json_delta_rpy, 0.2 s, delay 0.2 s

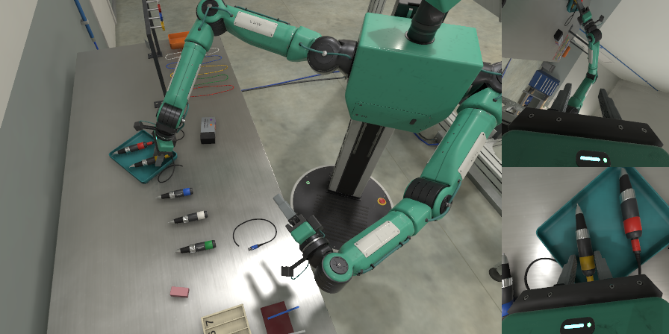R 410 -764 21, 27 -33 -90, -78 -63 0, 34. L 579 -255 234, -67 -74 0, 30 -28 91, 52. Camera 999 -200 936, -57 -19 -80, -31 95 0

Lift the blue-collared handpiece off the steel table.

{"right": {"position": {"x": -1.2, "y": 25.8, "z": 32.0}, "rotation": {"roll": 0.0, "pitch": 0.1, "yaw": -1.0}}, "left": {"position": {"x": -0.3, "y": 0.2, "z": 0.2}}}
